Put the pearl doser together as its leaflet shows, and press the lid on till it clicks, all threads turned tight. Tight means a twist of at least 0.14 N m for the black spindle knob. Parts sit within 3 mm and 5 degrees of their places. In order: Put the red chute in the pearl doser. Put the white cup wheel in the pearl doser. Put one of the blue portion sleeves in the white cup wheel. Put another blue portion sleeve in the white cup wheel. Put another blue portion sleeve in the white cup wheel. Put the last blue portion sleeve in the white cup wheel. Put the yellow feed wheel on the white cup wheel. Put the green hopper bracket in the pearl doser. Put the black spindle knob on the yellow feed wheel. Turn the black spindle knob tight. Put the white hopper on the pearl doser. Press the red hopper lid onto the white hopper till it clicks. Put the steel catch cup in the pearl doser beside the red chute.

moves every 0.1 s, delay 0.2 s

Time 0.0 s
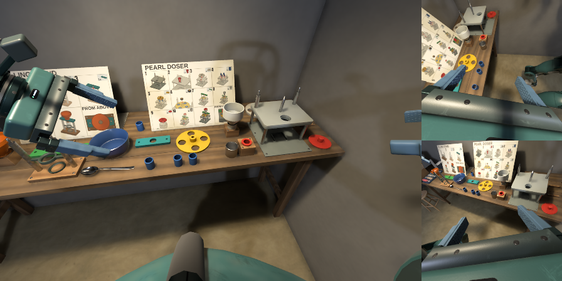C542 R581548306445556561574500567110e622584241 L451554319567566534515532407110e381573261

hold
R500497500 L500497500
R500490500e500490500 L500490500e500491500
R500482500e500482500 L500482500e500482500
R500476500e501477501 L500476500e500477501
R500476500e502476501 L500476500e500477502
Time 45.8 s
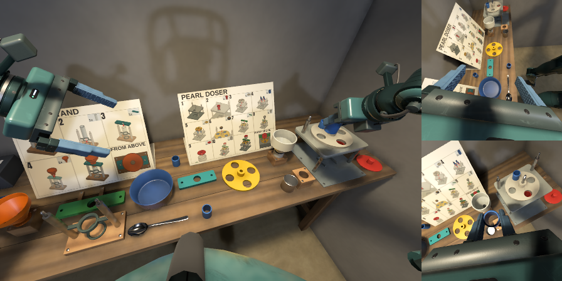C542 R589576350503577564600501495031e633544256 L451554319567566534515532407110e381573261

R524527530500520499500
R523527530500520499500
R523527530500519500500
R523527530501519500500
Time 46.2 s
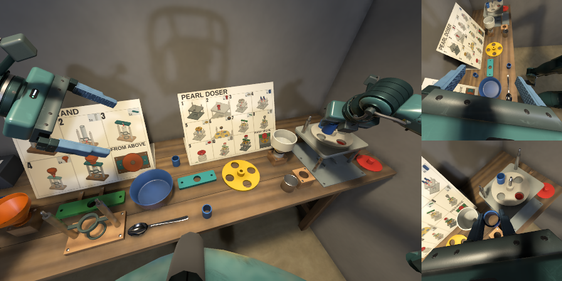C542 R599588363520577560595500468031e628555267 L451554319567566534515532407110e381573261

R523526530501519499500
R522525528500519499500
R517519522500515500500
R512512515501510500500
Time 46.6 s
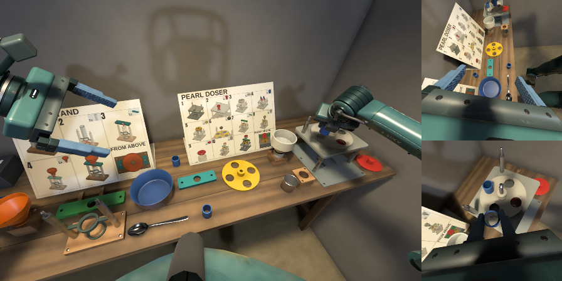C542 R608599376536577552582500443031e620564279 L451554319567566534515532407110e381573261

R507506508501505499500
hold
R500500501
hold
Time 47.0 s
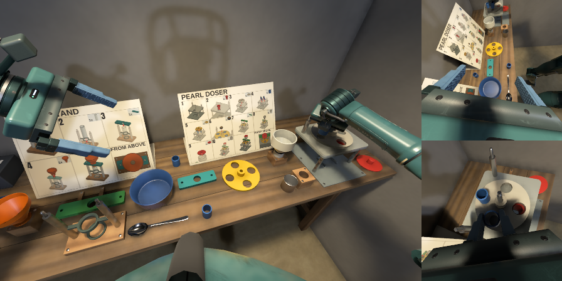C542 R613605382545577546572500431031e613567286 L451554319567566534515532407110e381573261

hold
R500504500
R500507500
R501509499499500500500
R501509499
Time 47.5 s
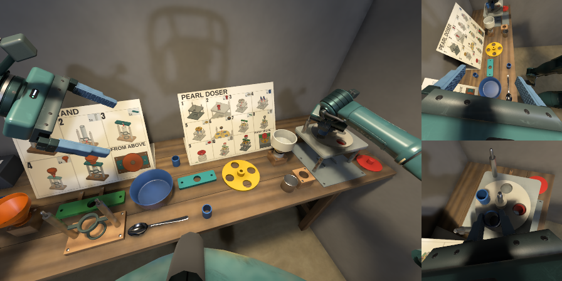C542 R613606383545576546572500431031e613568286 L451554319567566534515532407110e381573261

R500509500
R500508500
R500506500
R500505500
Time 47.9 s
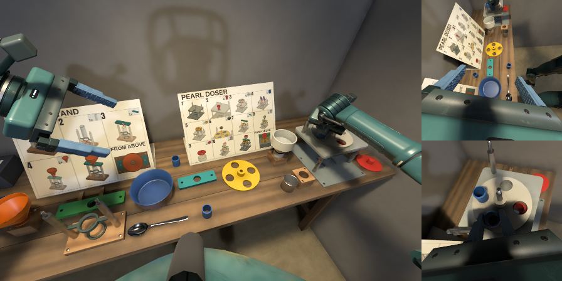C542 R614610382545577546572499431031e613569286 L451554319567566534515532407110e381573261

R500503500
hold
hold
R500500500500500500513
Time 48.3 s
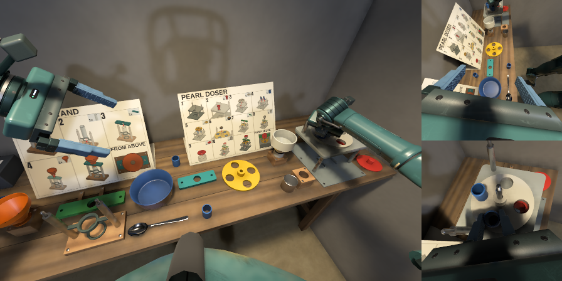C542 R613612382545577546572499431031e613570286 L451554319567566534515532407110e381573261

hold
hold
hold
hold
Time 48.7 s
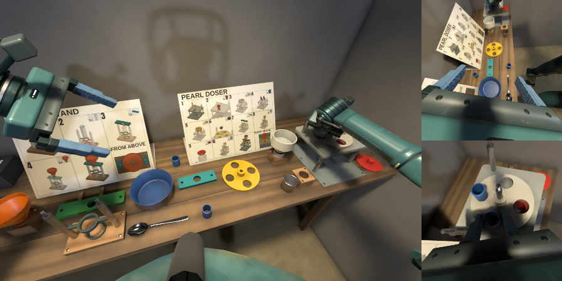C542 R613612382545577546572499431045e613570286 L451554319567566534515532407110e381573261

hold
R498492498 L494504501499495499500
R494484495 L487509502499489498500
R486476489500497500500 L482512503498485497500
R476476483500493500503 L479514504498483497500
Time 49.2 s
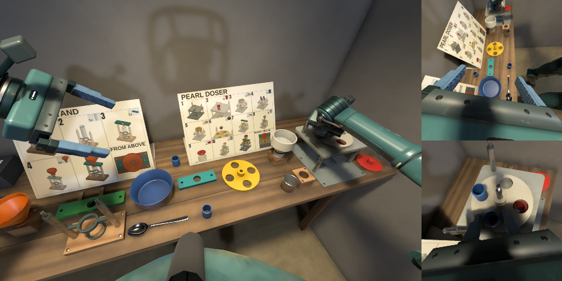C542 R613610382545577546572499431044e613569285 L449555320566566536520531407110e380573260

R467485479500488500500 L478515504497482497500
R460495477499483500500 L477515504497481497500
R457500476499480500500 L477515504497481497500
R456501476500480500500e511494486 L477515504498482497500
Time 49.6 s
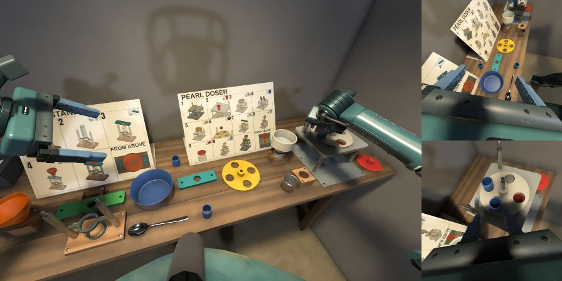C542 R602602375539577551580499440047e617567282 L441561321558564550544527414110e376575248

R455502475500480501500 L477515504498482497500
R455501475499480501503 L477515504497481497500
R455502475499480500500 L477516503497481497500e503510483
R455501476500481500500 L477516503497481497500
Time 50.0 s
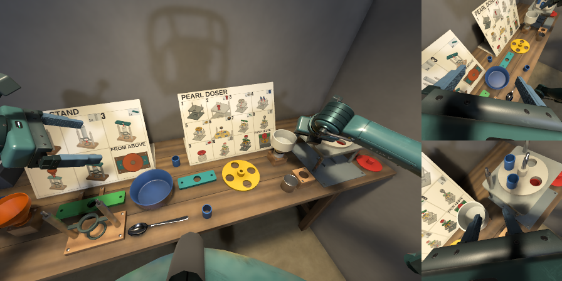C542 R584602364522577560594500466049e622565276 L431568323546564562567521428110e375576237

R455501475500481500500 L477516503497482497500
R456500474500480500500 L477515503498482497500
R456500474500480501500 L476516503498481497500
R456500475499481501503 L476515502497481497500
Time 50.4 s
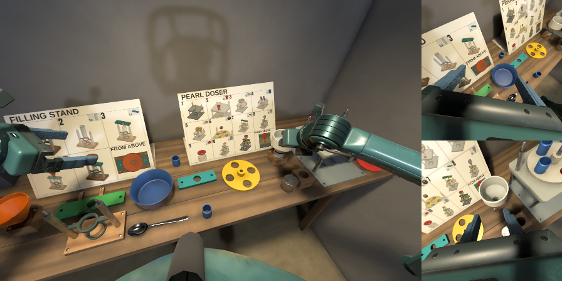C542 R565602354505577564600499493050e623565274 L421574324532565569584514448110e376580231

R455502474499481500500 L476515502497481497500
R456503474500480500500e493505507 L477516502497481497500
R457505474500480500500e494505507 L477516502497481497500
R458507475500480501500 L476516502498482497500
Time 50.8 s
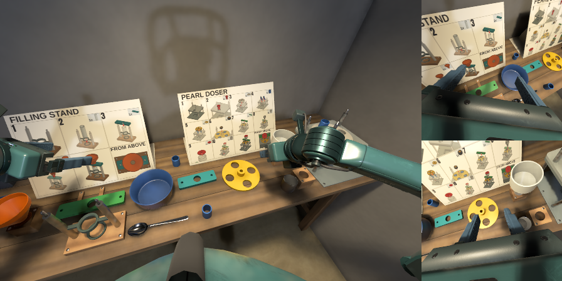C542 R546602343487577562598499521053e621567274 L411581325515566573596508473110e378584226

R459511476500480501500 L476516501498482496500
R461515476500481500503 L477516501497482497500
R462518476500481500500 L480513501497483497500
R463521476500481500500 L483511501498486498500
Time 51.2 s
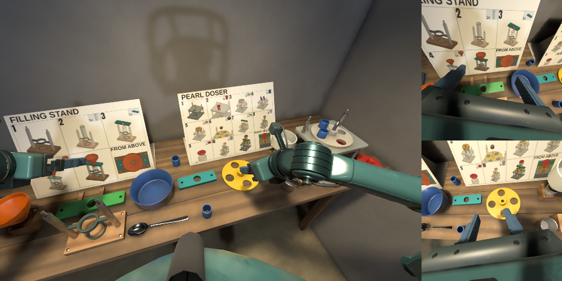C542 R529606333469577556588500548053e618571277 L401587326499569573600502499110e381587224

R465525477500480501500 L490506500499492499500
R466528477500480501500
R467530478500481500500
R468529478500482500500e485513507
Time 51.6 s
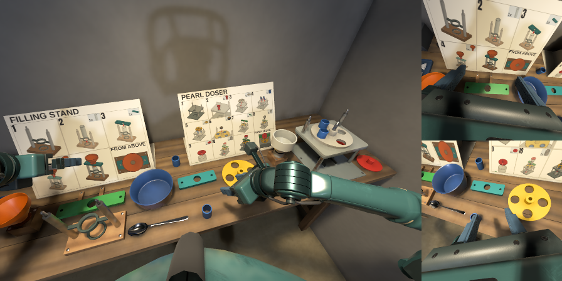C542 R514615323454576545570500571056e613578279 L395591326489571570599500515110e382589225

R475523483500485500503
R483516489500490500500
R491508494500495500500
R497503497
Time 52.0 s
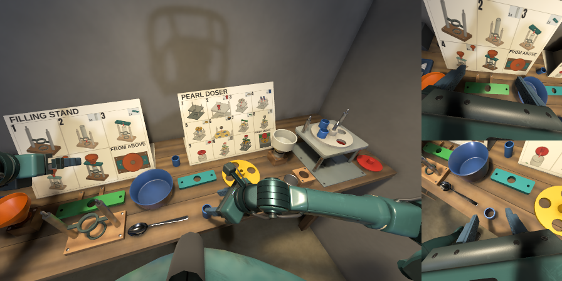C542 R501626314445576533551500586059e606584282 L395591326489571570599500515110e382589225

hold
hold
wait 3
R498505501500500501497
R495511503499500501492
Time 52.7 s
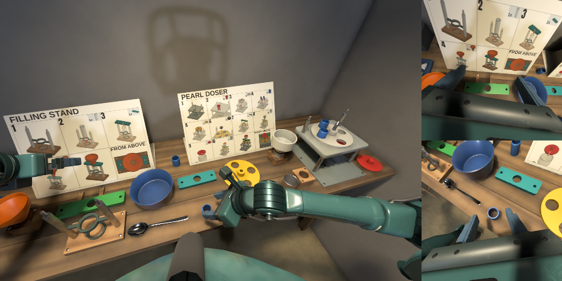C542 R500627314444576532549500587059e605585282 L395591326489571570599500515110e382589225

R493517504
R492519505500499500500
R492519504
R494516503500500500495
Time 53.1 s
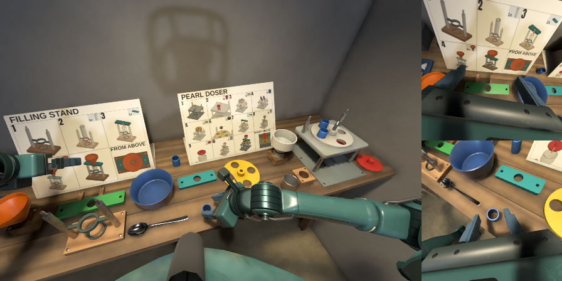C542 R499631315443576531549501587051e604587282 L395591326489571570599500515110e382589225

R495514502
R496511502
R498506501
hold
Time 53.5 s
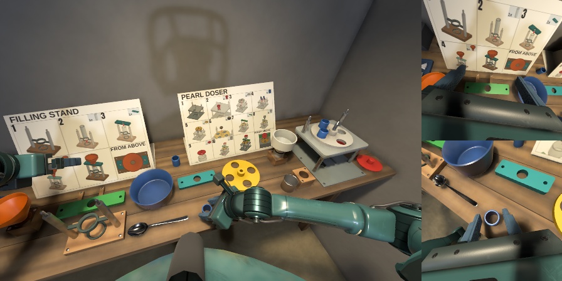C542 R496638316443576531549501587046e600590281 L395591326489571570599500515110e382589225

hold
R500500500500500500474
hold
hold
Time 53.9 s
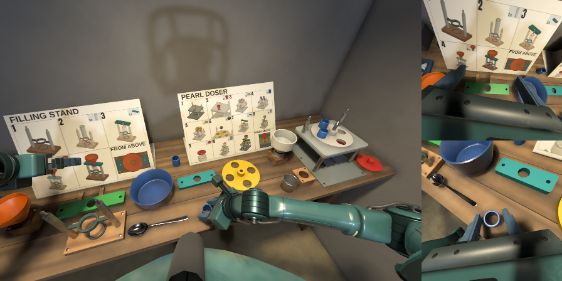C542 R495640316443576531549501587046e600591281 L395591326489571570599500515110e382589225

hold
hold
hold
hold
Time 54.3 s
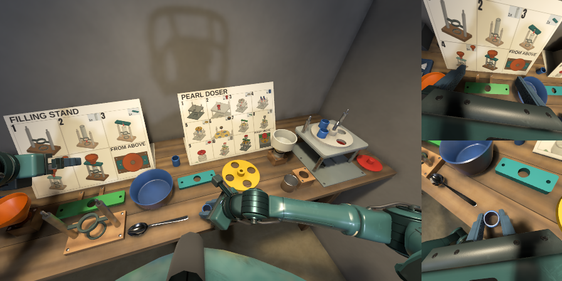C542 R495640316443576531549501587032e600591281 L395591326489571570599500515110e382589225

hold
R501492501
R506484503500501500500
R520477510500505500500
R534474517500508500500e526476496
R542472522500510500500e531471494
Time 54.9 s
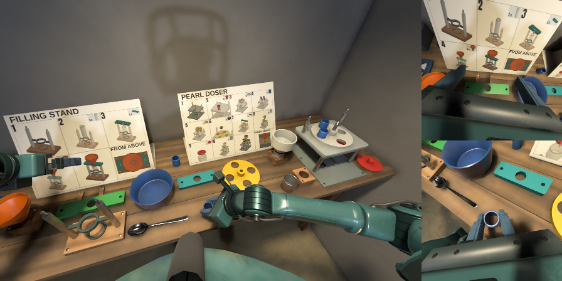C542 R497636317444576532550501587032e601589282 L395591326489571570599500515110e382589225

R545472523500510500500e530470491
R545472523500510500500e529470488
R545471523501510500500e527469486
R545471522500511500500e524470485
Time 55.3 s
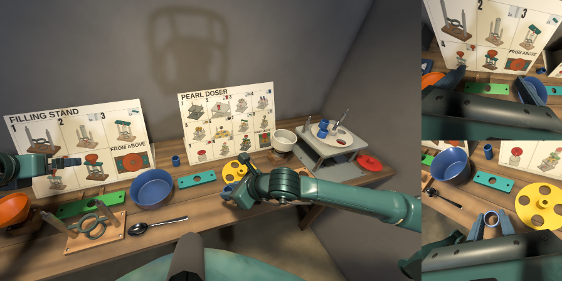C542 R515624326449576539562501579032e612579279 L395591326489571570599500515110e382589225

R546472522500511500500e522469484
R546472523500510500500
R546472523500510500500
R546472522500511500500
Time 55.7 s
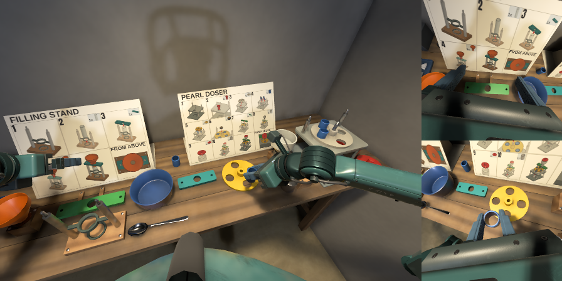C542 R534612335455576547573501568032e623566273 L395591326489571570599500515110e382589225

R546473522500511500500
R548476523500511499500
R549479524500511499500
R551484525501511500500
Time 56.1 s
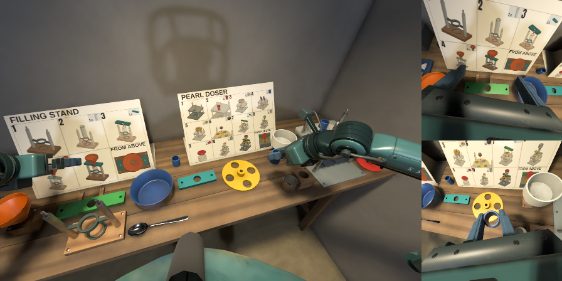C542 R556600346464576554584501555032e630553264 L395591326489571570599500515110e382589225

R552488525501511500500
R553493525500511500500
R552497525500511500500
R553501525500511500500
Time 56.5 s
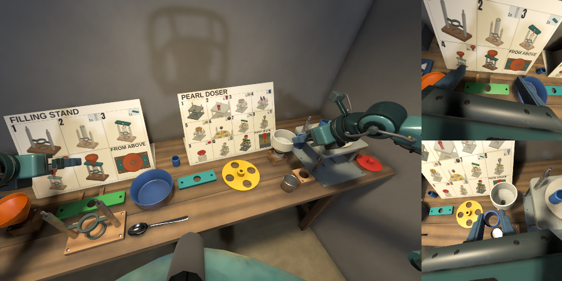C542 R575595355472576558590501543032e632549260 L395591326489571570599500515110e382589225

R553503524500511500500
R553504524501510499500
R553504525501511499500
R553504525500511500500
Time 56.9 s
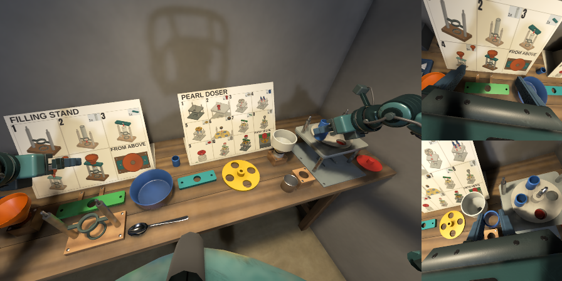C542 R597595366481576562596501528032e632548260 L395591326489571570599500515110e382589225

R553504524500511500500
R553504524500511499500e493506518
R552505525500511499500
R543510528501509499500
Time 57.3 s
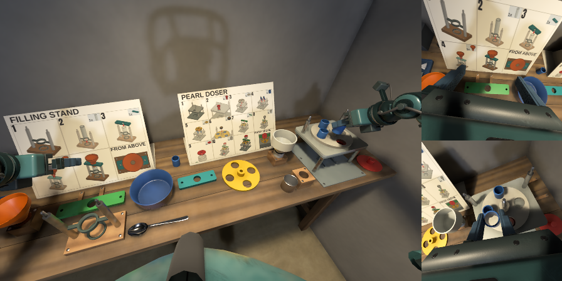C542 R619597376491576564599501513032e630552264 L395591326489571570599500515110e382589225

R532518528501507500500
R517519524
R505515517
R499508509500500499500
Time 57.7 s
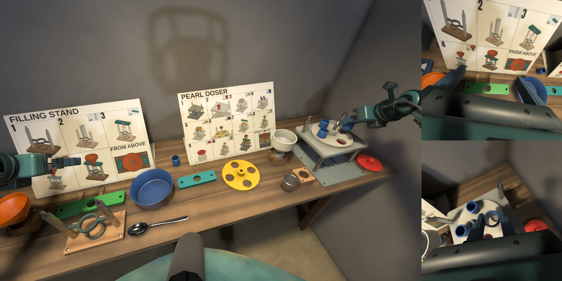C542 R635602387498576565600501502032e624556275 L395591326489571570599500515110e382589225

R499504503
hold
hold
hold
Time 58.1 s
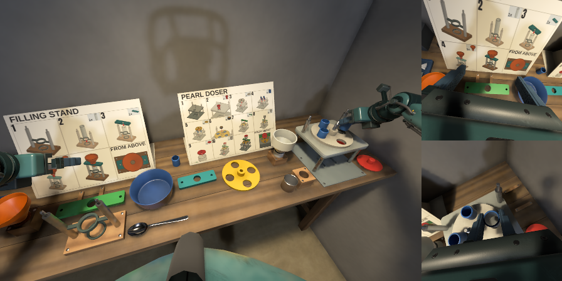C542 R636605390498576565600501502032e620558281 L395591326489571570599500515110e382589225

R499503500
R499506499
R499509499
R500509500499500500500
R500508500
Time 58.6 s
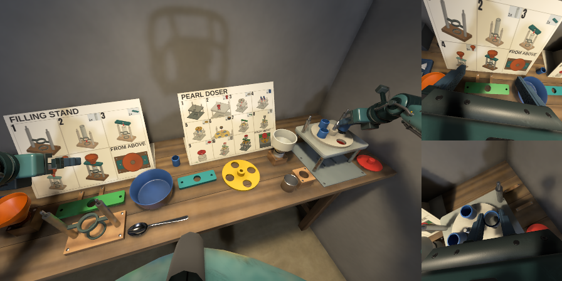C542 R635607390498576565600501502032e620559281 L395591326489571570599500515110e382589225

R500507500
R500506499
R500507500
hold
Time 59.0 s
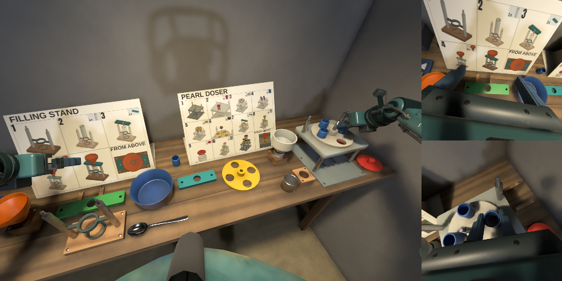C542 R635610390498577564600501502032e620560281 L395591326489571570599500515110e382589225

hold
hold
R500500500500500500513
hold
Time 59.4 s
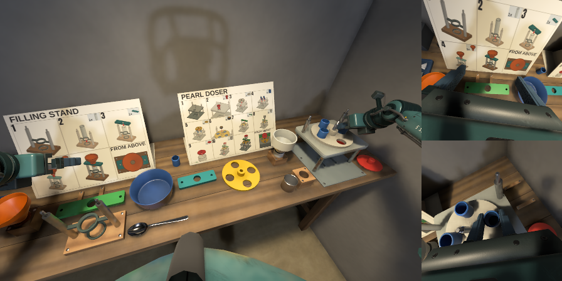C542 R635612390498577564600501502032e619560282 L395591326489571570599500515110e382589225

hold
hold
hold
hold
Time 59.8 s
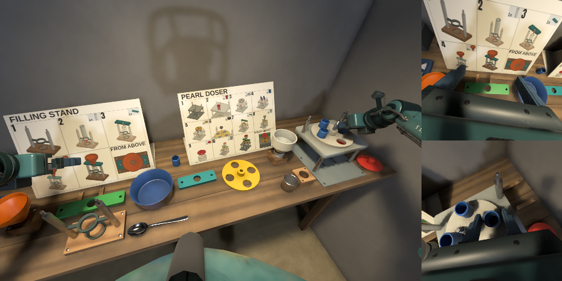C542 R635612390498577564600501502045e619560282 L395591326489571570599500515110e382589225

R500492497
R500483492
R501472486 L500500500
R499467481
R489467478500498500500
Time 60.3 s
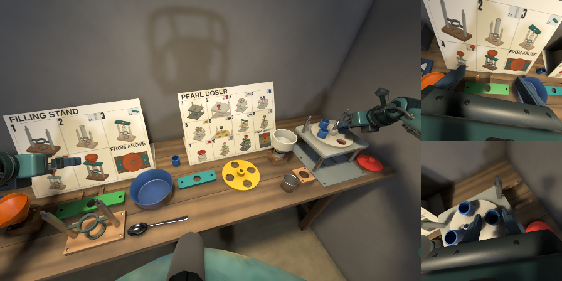C542 R635607388498577564600500502045e621559279 L395591326489571570599500515110e382589225

R475474478501496500503
R458485484501493500500
R446495491501492501500
R441500495500491501500
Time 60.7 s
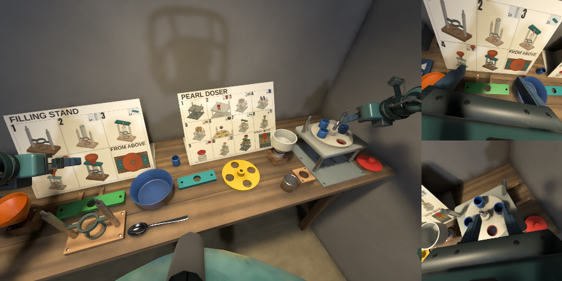C542 R629595379497576565600500505048e628552269 L395591326489571570599500515110e382589225

R440501495500490501500
R440501495501490501500
R440501495501491501504
R440500495501491500500
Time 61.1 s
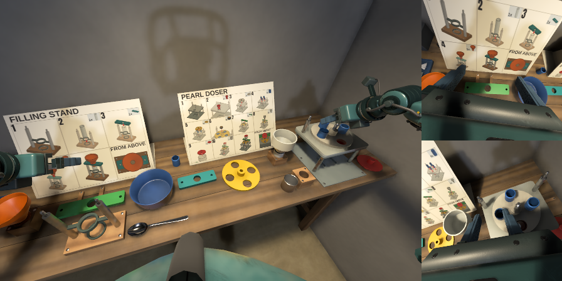C542 R605594376488575565598501518048e629552267 L395591326489571570599500515110e382589225

R441499494501490500500
R441500494501490501500
R440500494501491501500
R440500495501491501500e487508520
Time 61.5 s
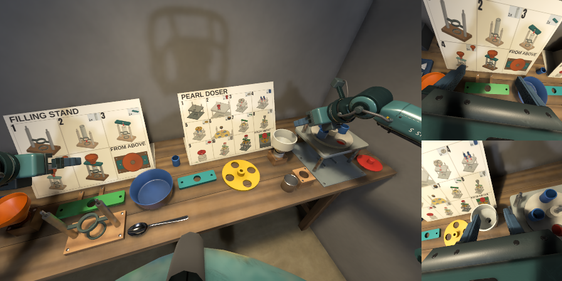C542 R580594374479574564595500531052e627555271 L395591326489571570599500515110e382589225

R441500495501491500504
R441499494501491500500
R441500493501491501505
R441499494501490501500
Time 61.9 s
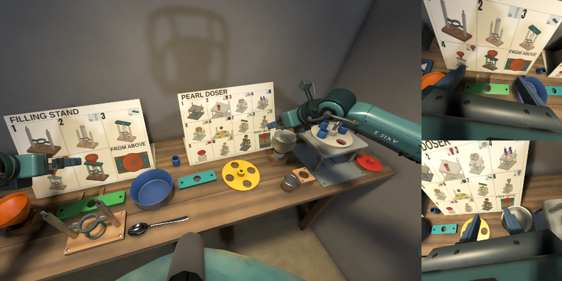C542 R555594372471573562590500543055e621559279 L395591326489571570599500515110e382589225

R441500494501490501500
R441500494501491500500
R441502494501492500500
R442506494501493501500e467509523
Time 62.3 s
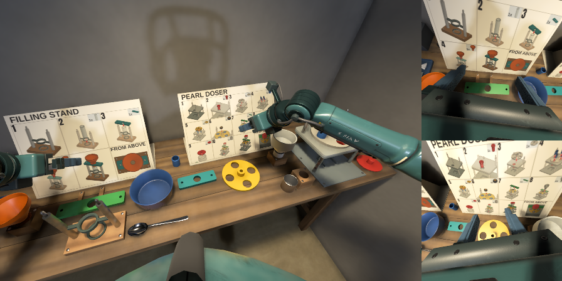C542 R530594369462572558583500555057e612565289 L395591326489571570599500515110e382589225

R444513494501494501503
R447521495501496500500
R450528495500498500500
R452532495
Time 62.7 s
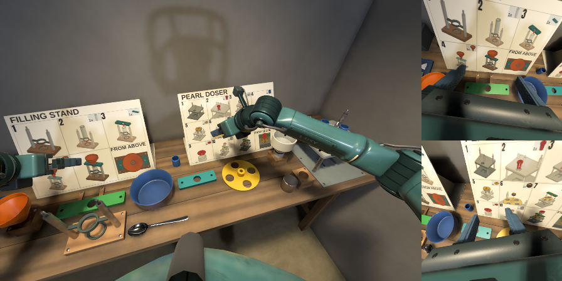C542 R506598367456571555578500563060e598569299 L395591326489571570599500515110e382589225

R453533495
R453533495
R454533496
R456533500
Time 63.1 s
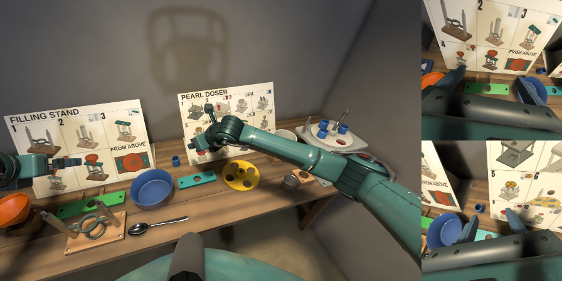C542 R486611365455571555577500564060e581578303 L395592326489571570599500515110e382589225

R461533504
R473526507
R485518509
R495509507
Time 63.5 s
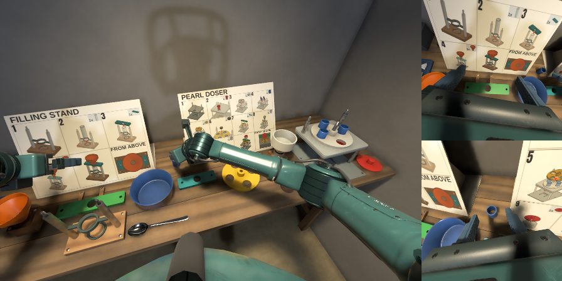C542 R468624365455571555577500564060e563584304 L395592326489571570599500515110e382589225

hold
R500500500
hold
R500501500500500500497
R499506502
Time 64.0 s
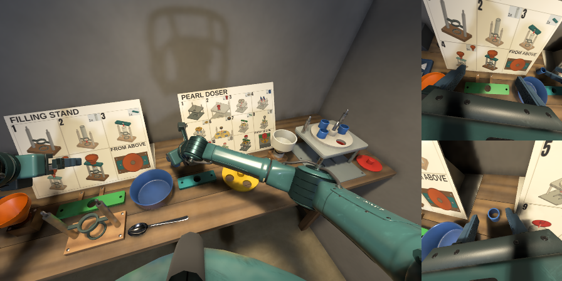C542 R465628367455571555577500564060e558585303 L395591326489571570599500515110e382589225

R497511505500499500493
R495516507
R495519508500500500497
R495518507
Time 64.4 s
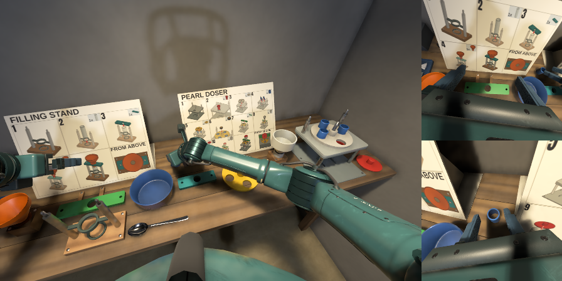C542 R464631368455571554577500564052e556585303 L395592326489571570599500515110e382589225

R496516506
R496513504
R497510503
R499506502
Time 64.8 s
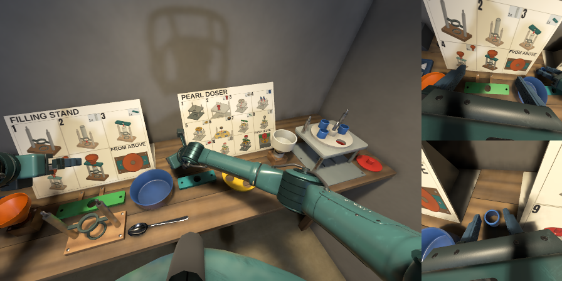C542 R462638371455571554577500564049e551586302 L395592326489571570599500515110e382589225

R500502501500500500497
R500500500500500500497
hold
R500500500500500500475
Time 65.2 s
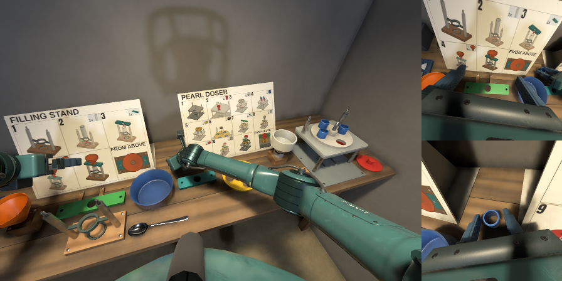C542 R462640372455571554577500564046e549587301 L395591326489571570599500515110e382589225

hold
hold
hold
hold
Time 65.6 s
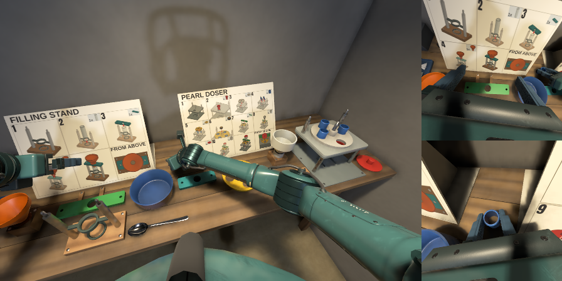C542 R462640372455571554577500564032e549587301 L395591326489571570599500515110e382589225

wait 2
R501491499
R503483497e512494506
R515475491500501500500
R529474485499503500500
